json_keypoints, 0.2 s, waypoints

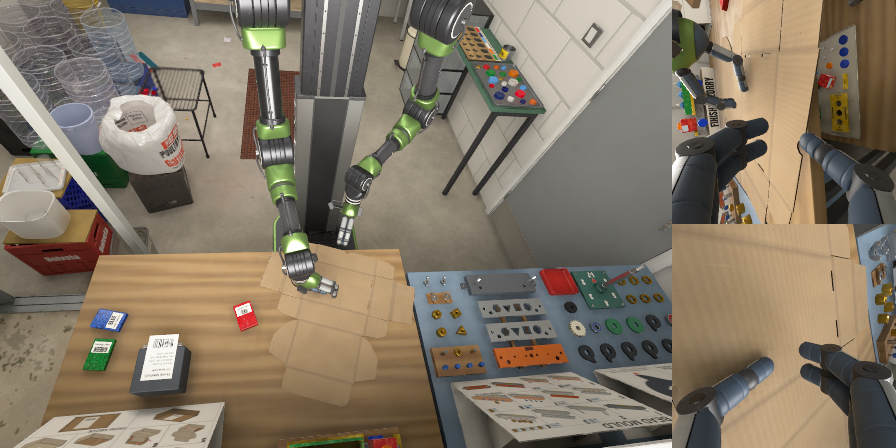R 525 -47 827, 13 66 -74, 34 67 66, 24, tips 0 -18 143, 12 23 147, -12 23 147. L 341 26 845, 76 -28 -59, -55 20 -81, 30, tips 0 24 146, 12 -23 146, -12 -23 146. Base. Camera 927 -196 1853, -54 17 -82, 13 98 12
{"right": {"points": [509.3, -126.6, 915.7, 517.4, -61.7, 812.7, 532.1, -32.5, 841.5], "thumb": [0.0, -18.1, 143.4], "index": [11.5, 22.5, 146.5], "middle": [-11.5, 22.5, 146.5]}, "left": {"points": [249.3, 59.0, 916.0, 326.8, 30.7, 825.4, 354.3, 21.0, 865.5], "thumb": [0.0, 23.8, 145.8], "index": [11.5, -22.9, 146.4], "middle": [-11.5, -22.9, 146.4]}, "base": [0.0, 0.0, 0.000]}

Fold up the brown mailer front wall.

{"right": {"points": [509.4, -125.7, 912.1, 515.3, -64.8, 805.2, 534.4, -27.2, 842.5], "thumb": [0.0, -31.1, 147.4], "index": [11.5, 22.7, 146.4], "middle": [-11.5, 22.7, 146.4]}, "left": {"points": [249.8, 59.1, 916.2, 327.2, 30.8, 825.6, 354.6, 21.1, 865.5], "thumb": [0.0, 23.9, 146.0], "index": [11.5, -22.9, 147.0], "middle": [-11.5, -22.9, 147.0]}, "base": [0.1, 0.1, 0.000]}
